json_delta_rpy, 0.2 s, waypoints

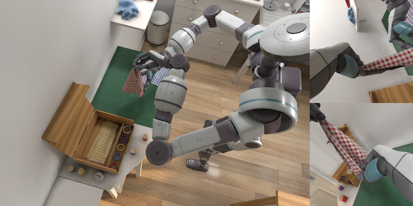R 635 20 177, -20 92 -35, 98 20 -1, 0, tips 21 48 154, 30 64 155, 6 61 155. L 673 33 396, 76 49 -42, -55 84 0, 0, tips 21 -50 155, 30 -67 156, 6 -62 155. Base. Camera 440 741 1328, 7 -49 -87, -95 -29 9

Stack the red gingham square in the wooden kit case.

{"right": {"position": {"x": 1.6, "y": -1.5, "z": 1.3}, "rotation": {"roll": -0.6, "pitch": -0.5, "yaw": -0.2}, "thumb": {"thumb_x": 1.3, "thumb_y": 12.3, "thumb_z": -3.6}, "index": {"index_x": -0.5, "index_y": -8.4, "index_z": -2.7}, "middle": {"middle_x": 0.3, "middle_y": -2.6, "middle_z": -1.6}}, "left": {"position": {"x": 1.5, "y": 0.8, "z": -0.2}, "rotation": {"roll": -1.0, "pitch": 0.3, "yaw": 0.5}, "thumb": {"thumb_x": 1.7, "thumb_y": -14.1, "thumb_z": -3.8}, "index": {"index_x": -0.8, "index_y": 9.0, "index_z": -3.0}, "middle": {"middle_x": 0.2, "middle_y": 3.9, "middle_z": -1.8}}, "base": {"forward": 0.0, "left": 0.1, "turn_left": 0.0}}
